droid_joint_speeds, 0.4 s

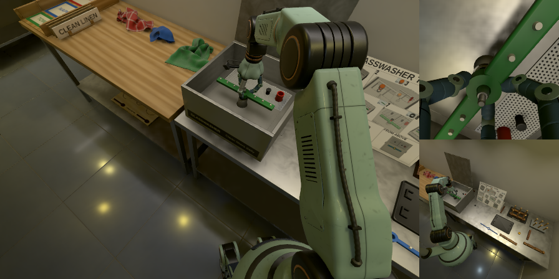R joints 4 48 63 3 63 36, 618 -30 146, -3 4 -100, 75 -66 -5, 33, tips 0 -32 146, 17 12 144, -19 9 144. Torso joints 280. Base. Head -8 58. Camera 40 200 736, 52 -7 -85, -14 -99 0

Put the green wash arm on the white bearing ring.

[0.00, 0.04, 0.00, 0.00, -0.04, 0.00, 0.87, 0.000, 0.000, 0.000, 0.001, 0.002, 0.002, -0.003, 0.001, 0.001, 0.000, 0.000, 0.000, 0.000, 0.00, 0.00]
